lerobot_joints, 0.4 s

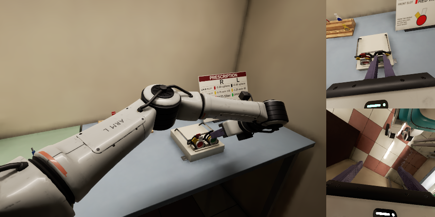R joints -13 134 44 104 138 -99 41, 346 -273 318, 0 0 -100, 0 100 0, 128. L joints 96 15 -107 56 -119 95 108, 665 300 103, 27 65 -71, 93 -38 0, 18. Torso joints 357. Base. Head 46 26. Camera 134 66 478, 63 65 -43, 72 -70 0
{"right_j1.pos": -12.7, "right_j2.pos": 133.8, "right_j3.pos": 43.9, "right_j4.pos": 104.5, "right_j5.pos": 138.1, "right_j6.pos": -98.6, "right_j7.pos": 40.8, "right_grip.pos": 100, "left_j1.pos": 96.1, "left_j2.pos": 15.0, "left_j3.pos": -106.6, "left_j4.pos": 56.0, "left_j5.pos": -119.3, "left_j6.pos": 95.3, "left_j7.pos": 108.4, "left_grip.pos": 14, "t1.pos": 356.9, "forward.pos": 0.0, "left.pos": 0.0, "turn_left.pos": 0.0, "pan.pos": 45.8, "tilt.pos": 25.5}

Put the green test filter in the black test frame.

{"right_j1.pos": -12.8, "right_j2.pos": 133.8, "right_j3.pos": 43.8, "right_j4.pos": 104.4, "right_j5.pos": 138.1, "right_j6.pos": -98.6, "right_j7.pos": 40.8, "right_grip.pos": 100, "left_j1.pos": 95.7, "left_j2.pos": 15.0, "left_j3.pos": -106.7, "left_j4.pos": 55.9, "left_j5.pos": -119.5, "left_j6.pos": 95.0, "left_j7.pos": 108.6, "left_grip.pos": 26, "t1.pos": 356.9, "forward.pos": 0.0, "left.pos": 0.0, "turn_left.pos": 0.0, "pan.pos": 45.8, "tilt.pos": 25.5}
